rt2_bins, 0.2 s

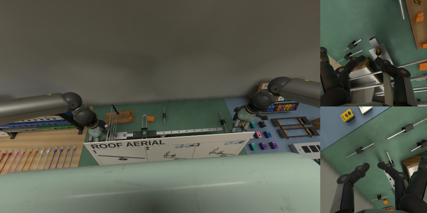R 389 -475 184, 0 0 -100, -92 39 0, 18, tips 0 -19 145, 23 102 129, 0 17 147, -23 101 131. L 360 297 144, -13 -8 -99, 83 -55 -7, 22, tips 0 12 139, 23 -102 129, 0 -28 147, -23 -102 129. Base. Camera 125 -7 845, 52 -3 -85, -7 -100 0

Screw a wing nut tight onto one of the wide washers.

0 128 128 128 128 128 128 217 128 128 128 128 128 128 128 128 128 128 128 128 133 131 142 128 128 129 219 128 135 131 128 128 128 128 128 128 128 128 128 128 128 128
